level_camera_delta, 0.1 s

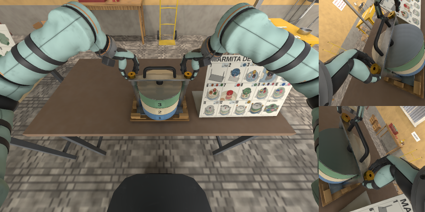R 113 272 344, 1 100 -1, -52 1 86, 34, tips 13 16 104, 18 62 105, 3 62 105. L -112 271 344, 0 100 -1, -61 -1 -79, 33, tips 12 -17 104, 18 -63 105, 3 -62 105. Base. Head 0 43. Camera 505, 0 82 57, 100 0 0

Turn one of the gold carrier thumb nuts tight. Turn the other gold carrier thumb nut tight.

R501500500500462500501t500500500i500501500m500500500 L500500500500461500501t500500500i500500500m500500500 B500500500
